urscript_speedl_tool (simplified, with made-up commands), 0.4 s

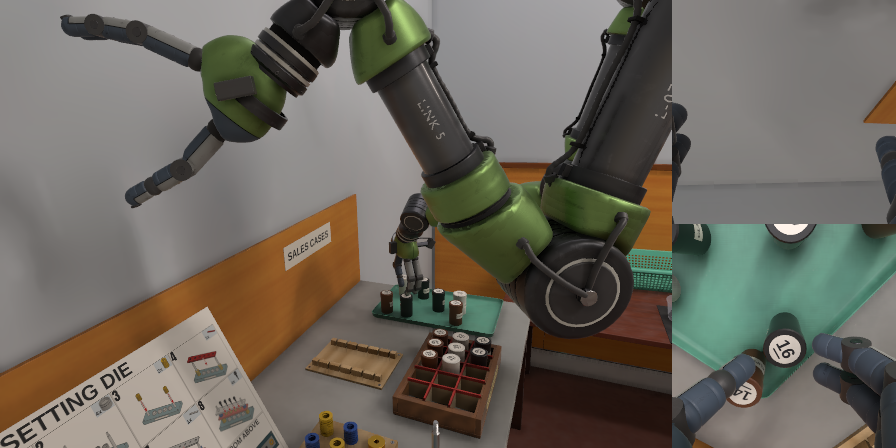R 164 511 1124, 0 100 0, 32 0 -95, 40, tips 0 -29 146, 12 28 146, -12 28 147. L -198 4 408, -99 13 -3, 13 99 0, 126, tips 0 75 145, 12 -74 147, -12 -74 147. Base. Camera 604, -2 28 96, 100 6 0

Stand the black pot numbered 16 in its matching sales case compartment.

right: speedl(in_tool([-0.001, 0.000, 0.058, 0.00, 0.00, 0.00]), a=5)
right: rq_move(194)
right: set_thumb([0.000, 0.015, 0.000])
right: set_index([0.000, -0.013, 0.000])
right: set_middle([0.000, -0.011, 0.000])
left: speedl(in_tool([0.000, 0.000, 0.000, 0.00, 0.00, 0.00]), a=5)
left: rq_move(0)
left: set_thumb([0.000, 0.000, 0.000])
left: set_index([0.000, 0.000, 0.000])
left: set_middle([0.000, 0.000, 0.000])
set_base([0.000, 0.000, 0.000])
